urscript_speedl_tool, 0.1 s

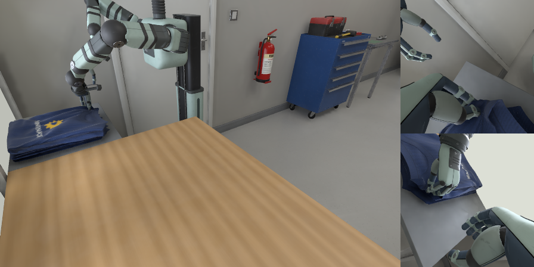R -592 388 1142, 1 100 1, -61 1 -79, 38, tips 12 14 104, 18 64 105, 3 65 105, -10 66 102. L -552 463 1005, 1 100 0, 39 0 -92, 0, tips 12 -30 105, 17 -42 106, 3 -41 106, -11 -40 102. Base. Camera 517, 0 52 85, 100 0 0

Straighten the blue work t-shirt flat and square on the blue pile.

speedl(in_tool([0.000, 0.000, 0.000, 0.00, 0.00, 0.00]), a=5) # right
rq_move(134) # right
set_thumb([0.000, 0.000, 0.000]) # right
set_index([0.000, 0.000, 0.000]) # right
set_middle([0.000, 0.000, 0.000]) # right
set_ring([0.000, 0.000, 0.000]) # right
speedl(in_tool([0.000, 0.000, -0.030, 0.00, 0.00, 0.00]), a=5) # left
rq_move(254) # left
set_thumb([0.000, 0.000, 0.000]) # left
set_index([0.000, 0.000, 0.000]) # left
set_middle([0.000, 0.000, 0.000]) # left
set_ring([0.000, 0.000, 0.000]) # left
set_base([0.000, 0.000, 0.00])
